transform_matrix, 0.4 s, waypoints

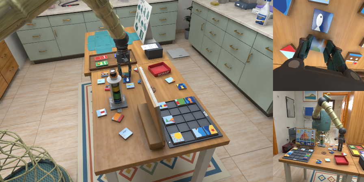R 848 -143 25, 0 0 -100, -71 71 0, 45. Base. Camera 238 -891 653, 53 57 -63, 70 -71 -6
matrix: -0.707 -0.707 0.002 0.848 -0.707 0.707 -0.003 -0.143 0.001 -0.003 -1.000 0.025; gripper: 0.045
base: 0.000 0.000 0.000

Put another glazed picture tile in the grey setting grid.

matrix: -0.707 -0.707 0.002 0.846 -0.707 0.707 -0.004 -0.158 0.001 -0.004 -1.000 0.062; gripper: 0.030
